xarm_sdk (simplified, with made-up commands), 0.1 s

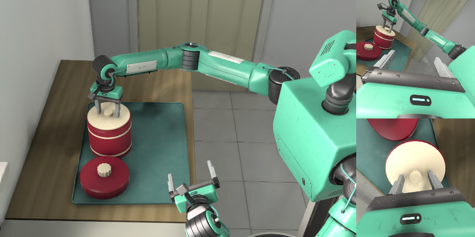R 673 -473 1070, 0 -1 -100, 86 -52 0, 65. L 514 24 1216, -17 -98 -8, -93 13 34, 110. Base. Camera 838 826 2169, -25 -71 -66, -95 30 4
right.set_servo_cartesian([673.2, -473.3, 1070.0, 179.8, 0.2, 58.8])
right.set_gripper_position(500)
left.set_servo_cartesian([514.4, 24.2, 1216.3, 103.8, -69.4, -23.0])
left.set_gripper_position(850)
base.move(0.0, 0.0, 0.0)

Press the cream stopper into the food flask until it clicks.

right.set_servo_cartesian([672.9, -473.7, 1068.8, 180.2, 0.2, 58.9])
right.set_gripper_position(509)
left.set_servo_cartesian([514.6, 23.9, 1215.7, 103.8, -69.4, -22.9])
base.move(-0.1, 0.0, 0.0)
